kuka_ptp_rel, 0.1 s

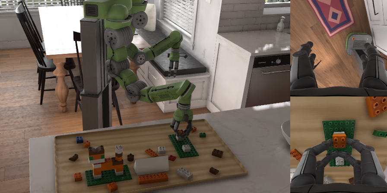R joints 25 -4 44 76 112 157 62, 456 -373 59, 0 0 -100, 91 42 0, 24, tips 18 -18 146, 18 23 146, -18 4 141, -18 -5 141. L joints 40 -39 71 82 65 -153 114, 316 397 72, 0 0 -100, 0 -100 0, 126, tips 18 74 147, 18 -74 147, -18 -74 147, -18 74 147. Torso joints 811. Base. Camera 530 -1779 982, -17 87 -46, 98 20 3

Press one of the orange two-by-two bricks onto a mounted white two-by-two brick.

R: PTP_REL {A1 0.03, A2 -0.41, A3 0.50, A4 -0.60, A5 1.32, A6 -1.51, A7 1.30}
R: GRIP(9.7)
L: PTP_REL {A1 0.01, A2 0.09, A3 -0.24, A4 0.09, A5 -0.14, A6 0.16, A7 -0.14}
